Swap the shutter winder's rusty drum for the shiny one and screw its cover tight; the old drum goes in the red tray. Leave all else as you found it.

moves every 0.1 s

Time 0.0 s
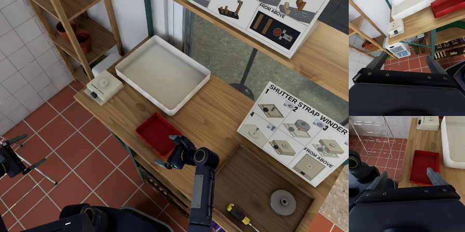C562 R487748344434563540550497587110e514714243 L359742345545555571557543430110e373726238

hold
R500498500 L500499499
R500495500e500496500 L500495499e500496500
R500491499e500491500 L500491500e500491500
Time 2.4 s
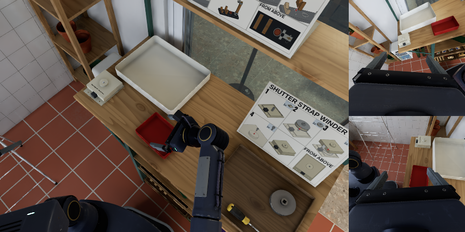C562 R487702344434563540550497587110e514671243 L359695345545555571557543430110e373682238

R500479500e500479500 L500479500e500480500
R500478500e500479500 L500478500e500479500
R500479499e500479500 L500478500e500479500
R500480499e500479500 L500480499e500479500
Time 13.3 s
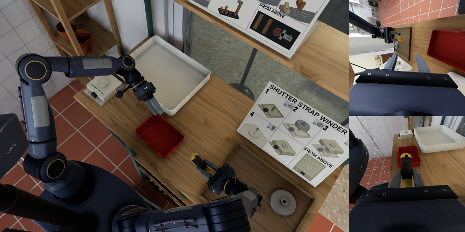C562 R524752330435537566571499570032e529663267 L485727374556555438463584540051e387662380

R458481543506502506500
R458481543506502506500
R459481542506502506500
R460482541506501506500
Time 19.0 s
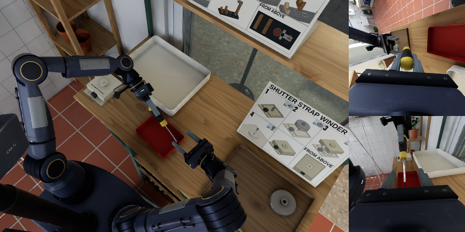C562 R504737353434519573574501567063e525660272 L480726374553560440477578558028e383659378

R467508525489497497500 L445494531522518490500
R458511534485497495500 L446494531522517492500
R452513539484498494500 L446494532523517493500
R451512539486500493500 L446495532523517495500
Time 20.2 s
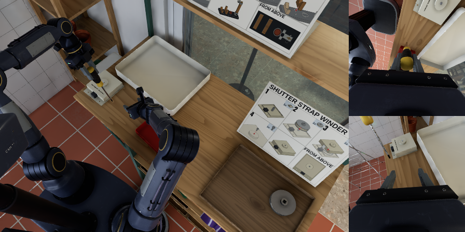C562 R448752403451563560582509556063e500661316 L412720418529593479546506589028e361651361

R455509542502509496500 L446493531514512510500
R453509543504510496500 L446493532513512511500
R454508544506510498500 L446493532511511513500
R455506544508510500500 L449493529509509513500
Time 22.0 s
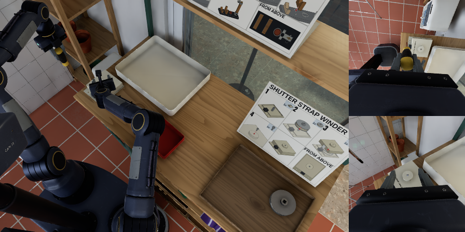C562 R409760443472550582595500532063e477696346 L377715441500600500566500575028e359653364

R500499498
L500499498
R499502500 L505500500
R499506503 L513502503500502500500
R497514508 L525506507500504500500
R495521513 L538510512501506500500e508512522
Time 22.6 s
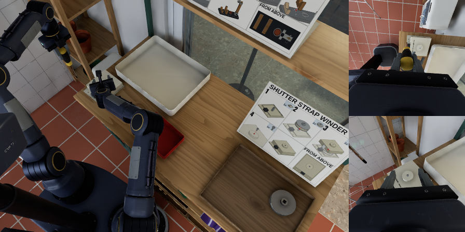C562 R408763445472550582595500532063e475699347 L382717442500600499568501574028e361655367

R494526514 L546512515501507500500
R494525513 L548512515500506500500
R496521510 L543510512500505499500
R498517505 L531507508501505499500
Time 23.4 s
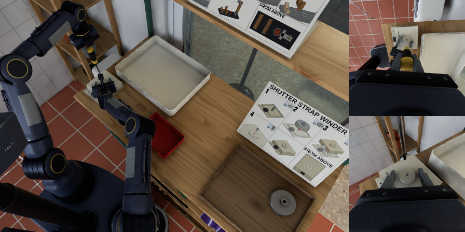C562 R406778452472550582595500532063e468713350 L406724450500600500576500565028e370663380

hold
hold
R500499498501500500460 L500501498
R500499498501500500460 L500504499
R501499498500500500460 L500508499
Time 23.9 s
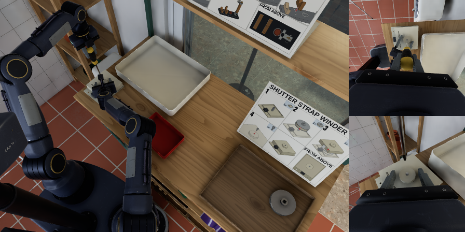C562 R406778452472550582595500532059e468714350 L406725450500600500576500565028e370663380

R501499499500500500460 L501511498
R500499499500500500460 L501512498
R500499499500500500490 L500512498
R500499498500500500490 L500513499
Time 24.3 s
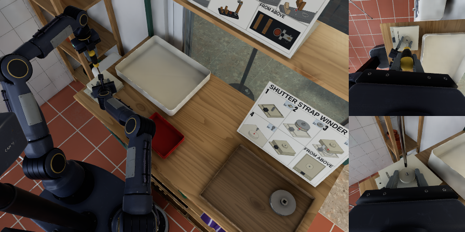C562 R406778452472550582595500532044e468714350 L406730450500600500576500565028e370664381

R500499498500500500490 L500512498
L500509498
L500505498
hold
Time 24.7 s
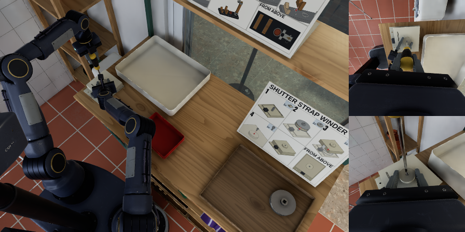C562 R406778452473550582595500532044e468714350 L406735450500600500576500565028e369664381

hold
hold
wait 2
L500502499
L500506500
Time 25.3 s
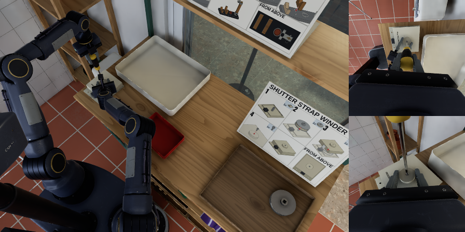C562 R406778452473550582595500532044e467714350 L406736450500600500576500565028e369665381

L500507499
L500504499
L500502499
L500502499
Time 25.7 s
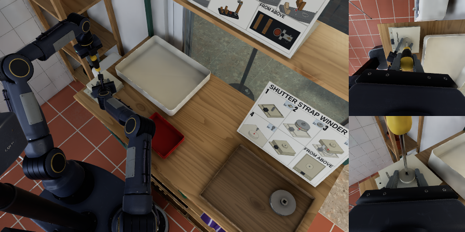C562 R406778452473550582595500532044e467714350 L406738450500600500576500565028e369665382

hold
hold
L501501498500477500500
L501501498500453500500
L501501498500444500500
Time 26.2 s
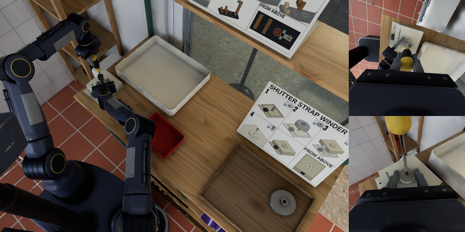C562 R406778452473550582595500532044e467714350 L406738450500600500542500591028e371664382

L501501499500442500500
L501501499500442500500
L501501499501441500500
L501501498501442500500
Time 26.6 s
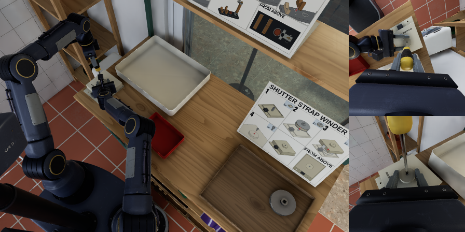C562 R405778452472550582595500532044e467714350 L406738450500600500460500592028e374663380

L501501499501441500500
L501501499501442500500
L501501499501441500500e507499499
L501501499501441500500
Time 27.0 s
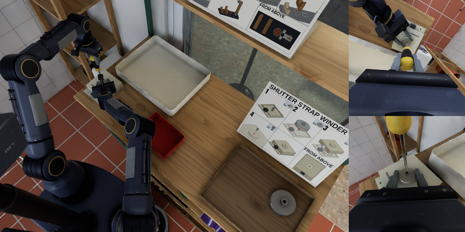C562 R406778452472550582595500532044e467714350 L406738450500600499405500531028e378661379

L500501499501442500500
L500501499501441500500
L500501499501441500500
L500501499501442501500
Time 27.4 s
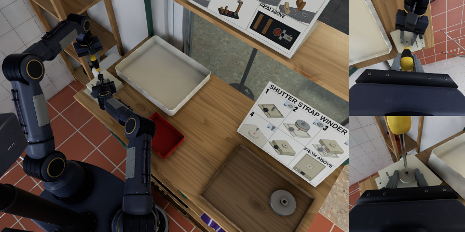C562 R406778452472550582595500532044e467714350 L406738450501600500414500449028e381660378

L500501499501442501500
L500501499500442501500
L500501499500443501500
L500501499500441501500
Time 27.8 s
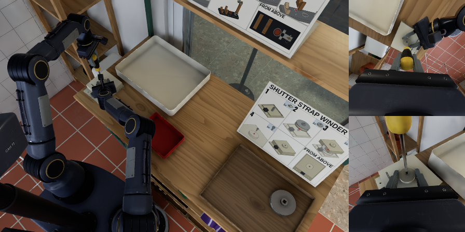C562 R406778452473550582595500532044e467714350 L406738450501600499470500404028e386659377

L500501498501441501500
L500501498501441501500
L500501498500442501500
L500501499500443500500e510501501
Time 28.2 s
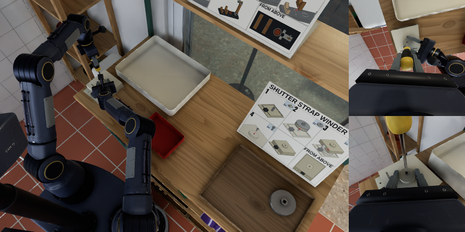C562 R406778452472550582595500532044e467714350 L406738450501600500560500420028e391658376

L500501498500446501500
L500501498500464501500
L500501498500487501500
hold
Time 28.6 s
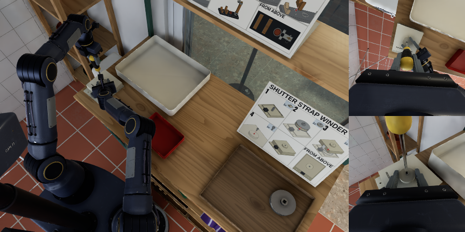C562 R406778452472550582595500532044e467714350 L406738450500600500588500452028e394658375

hold
L500496498
L500491498500504500500
L500490498500524500500
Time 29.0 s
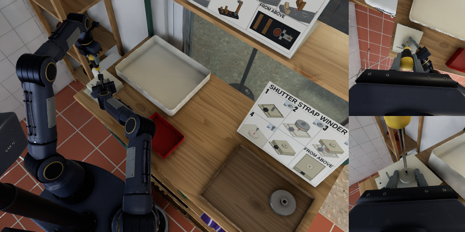C562 R406778452472550582595500532044e467714350 L406736450500600500585500447028e393658375

L500493498500546500500
L500497498500557500500
L501498499500559500500
L501499499500559500500
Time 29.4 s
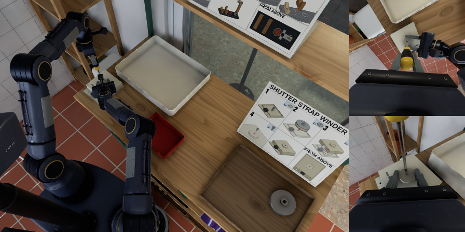C562 R405778452472550582595500532044e467714350 L406735450500600500519500402028e389658375

L500499498500560500500
L500498498500559500500
L500498498500560500500
L501499499500560500500
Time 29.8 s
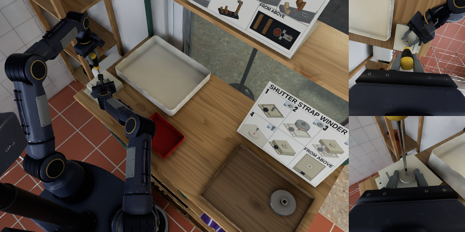C562 R405778452472550582595500532044e467714350 L406735450500600500437500422028e385658376

L501499498500559500500
L500499498500560500500
L500498498500560500500
L500499499500560500500
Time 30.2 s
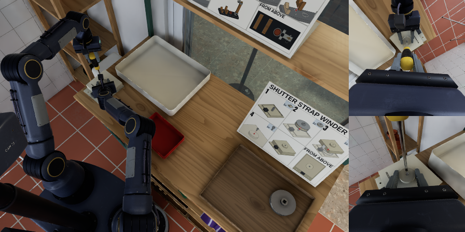C562 R405778452472550582595500532044e467714350 L406735450500600500400500498028e381659377

L501499499500559500500
L500499498500560500500e489506505
L500498498500560500500
L500498498500558500500
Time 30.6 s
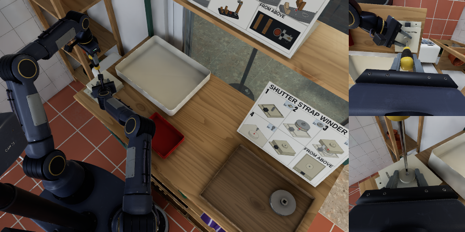C562 R405778452472550582595500532044e467714350 L406735450500600500435500576028e376661379

L501499499500559500500
L501499499501559500500
L500499499501560500500
L500499498500560500500
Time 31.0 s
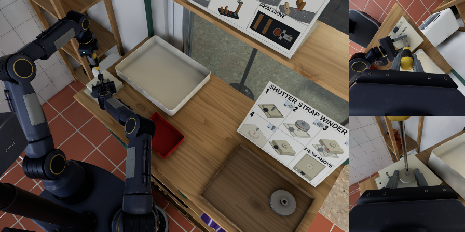C562 R405778452472550582595500532044e467714350 L406735450500600500506500600028e373663380

L500499498500555500500
L500499498500535500500
L501498498500513500500
hold
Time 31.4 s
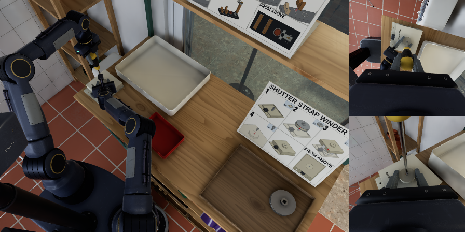C562 R405778452472550582595500532044e468714350 L406735450500600500555500584028e371664381

hold
L500502499
L499506499
L499508499
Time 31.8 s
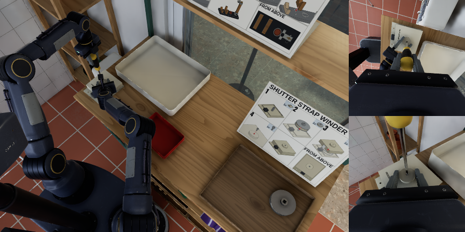C562 R405778452472550582595500532044e467714350 L406737450500600500555500584028e371664381

L500506498501497500500
L500503498501476500500
L500501498500454500500
L501501499500443500500
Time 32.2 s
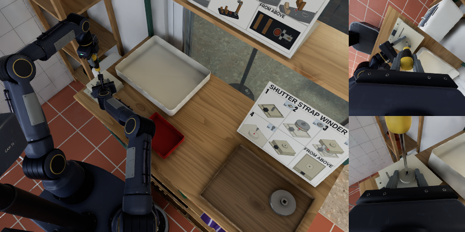C562 R405778452472550582595500532044e467714350 L406738450500600500514500599028e372663381

L501501499500440500500
L501501499500440500500e507499500
L501501499500440500500
L501501499501441500500
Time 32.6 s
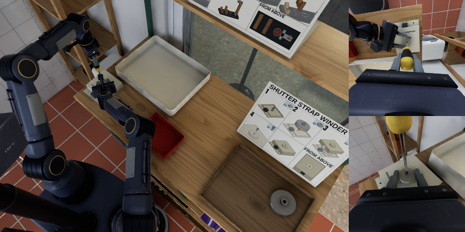C562 R405778452472550582595500532044e467714350 L406738450500600499433501574028e376662380

L501501499501441500500
L501501499501440500500
L501501499501440500500
L500501499501440500500
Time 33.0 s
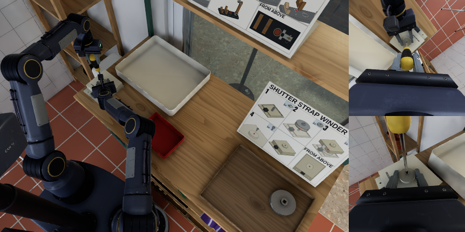C562 R405778452472550582595500532044e467714350 L406738450500600499400500496028e380660379

L500501499501441500500
L500501499501440501500
L501501499501439501500
L500501499501439501500
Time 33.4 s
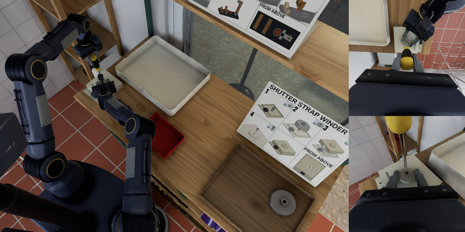C562 R406778452472550582595500532044e467714350 L406738450500600500431500428028e384659377

L500501499501441501500
L500501499500440501500
L499501499500440501500e509500500
L499501499500439501500
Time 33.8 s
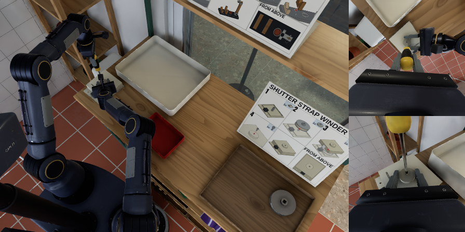C562 R406778452472550582595500532044e467714350 L406738450501600500521499402028e388658376

L499501498501439501500
L500501498500440501500
L500501498500444501500
L500501498500465501500
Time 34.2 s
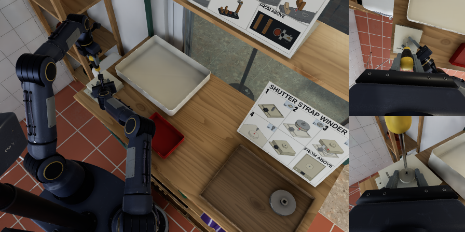C562 R406778452472550582595500532044e467714350 L406738450501600500585499448028e393658375

L500501498500487501500
hold
hold
L500496498
L500491498500504501500
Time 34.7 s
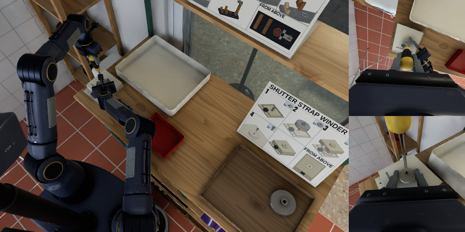C562 R405778452472550582595500532044e467714350 L406738450500600500588500452028e394658375

L500490498500524501500
L501493498500546500500
L500497498500556500500
L500498499500559500500
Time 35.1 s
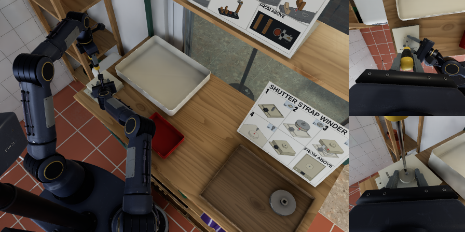C562 R405778452472550582595500532044e467714350 L406735450500600500550500413028e391657375

L500499499500560500500
L500498499500559500500
L500498498500559500500
L500499498500560500500
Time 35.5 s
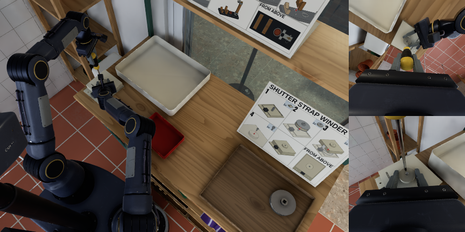C562 R405778452472550582595500532044e467714350 L406735450500600500465500406028e386658376

L501499498500560500500
L501499499500558500500
L500499499500559500500
L500499498500559500500
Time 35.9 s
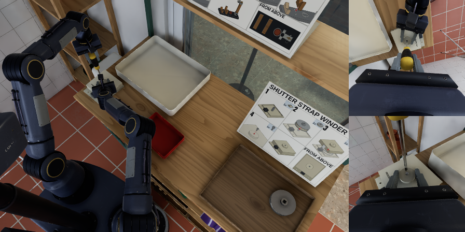C562 R405778452472550582595500532044e467714350 L406735450500600500406500466028e382659377

L500498498500560500500
L500498498500560500500
L500499498500559500500
L501499498500559501500e490507505
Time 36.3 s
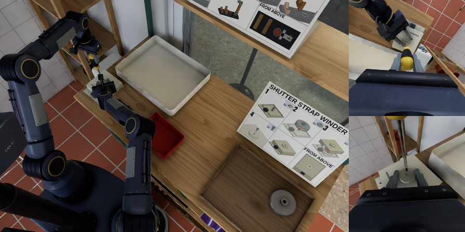C562 R405778452472550582595500532044e467714350 L406735450500600500414500550028e378660378

L501499499500560501500
L500499499500559500500
L500498498500558500500
L500498498500559500500
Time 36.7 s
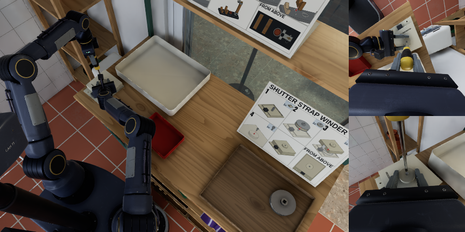C562 R405778452472550582595500532044e468714350 L406735450500600500483500599028e374662380

L501499499500559500500
L501499499500556500500
L500499498500536500500
L500499498500514500500
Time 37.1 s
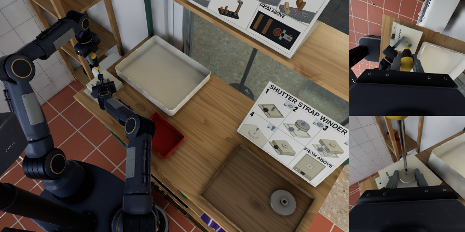C562 R405778452472550582595500532044e468714350 L406735450500600500553500585028e371664381

hold
hold
L501502499
L501505499
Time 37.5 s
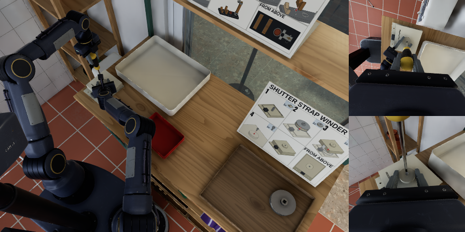C562 R405778452472550582595500532044e467714350 L406736450500600500555500583028e371664381

L500507498
L500506498500496500500
L500503498501476500500
L501501498500454500500
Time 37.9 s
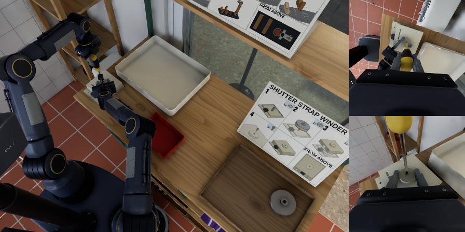C562 R405778452472550582595500532044e467714350 L406738450500600500543500590028e372664381

L501501499500443500500
L501501499500441500500
L501501499501439500500
L501501499501440500500
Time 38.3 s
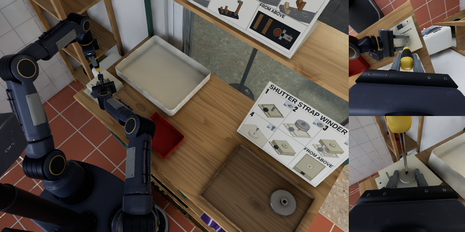C562 R405778452472550582595500532044e467714350 L406738450500600499461500592028e376662380

L501501499501440500500
L501501499501441500500
L501501499501439500500
L501501499501440500500e507498499
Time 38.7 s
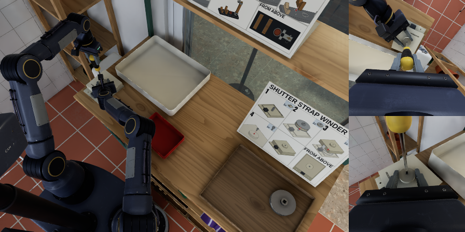C562 R405778452472550582595500532044e467714350 L406738450500600499404500529028e380661379

L501501499501440500500
L500501499501440500500
L500501499501440501500
L501501499501441501500
